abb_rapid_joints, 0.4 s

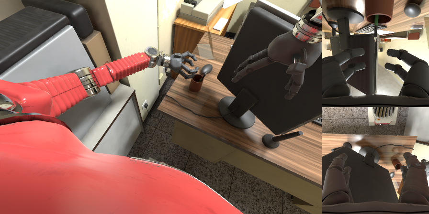R joints 91 36 -82 108 93 -98 -18, 453 -128 366, 0 0 -100, 0 100 0, 126, tips 18 -74 147, 18 74 147, -18 74 147, -18 -74 147. L joints 40 30 -51 65 -52 40 2, 641 94 175, 42 -87 -27, 90 43 0, 45, tips 18 31 131, 18 -30 130, -18 -30 130, -18 30 130. Torso joints 581. Camera 76 29 690, 46 21 -86, 42 -91 0
T_ROB_R: MoveAbsJ [91.2,36.3,-82.1,108.4,93.2,-97.7,-17.6], vmax, fine, tool0;
T_ROB_R: g_MoveTo 126.1;
T_ROB_R: Set_thumb [18.4,-73.8,146.7];
T_ROB_R: Set_index [18.4,73.6,146.7];
T_ROB_R: Set_middle [-18.4,73.6,146.7];
T_ROB_R: Set_ring [-18.4,-73.6,146.7];
T_ROB_L: MoveAbsJ [40.5,30.5,-50.5,64.8,-52.4,40.3,1.7], vmax, fine, tool0;
T_ROB_L: g_MoveTo 45.2;
T_ROB_L: Set_thumb [18.4,30.8,130.6];
T_ROB_L: Set_index [18.4,-30.4,130.4];
T_ROB_L: Set_middle [-18.4,-30.3,130.4];
T_ROB_L: Set_ring [-18.4,30.4,130.4];
Set_torso [581.4];

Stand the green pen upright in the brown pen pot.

T_ROB_L: MoveAbsJ [40.4,31.4,-50.3,65.8,-52.1,40.6,2.1], vmax, fine, tool0;
T_ROB_L: g_MoveTo 46.6;
T_ROB_L: Set_thumb [18.4,31.2,131.2];
T_ROB_L: Set_index [18.4,-30.7,130.3];
T_ROB_L: Set_middle [-18.4,-30.5,130.3];
T_ROB_L: Set_ring [-18.4,30.7,130.3];
